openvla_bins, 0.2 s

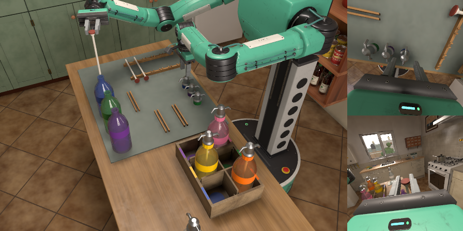R -295 -307 1190, 11 71 -70, -99 9 -6, 24. L 54 -211 1537, 2 71 71, -39 -65 65, 50. Base. Camera 1055, -2 -70 -71

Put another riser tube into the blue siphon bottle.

126 136 133 128 128 128 0 128 128 128 128 128 128 115 128 128 128
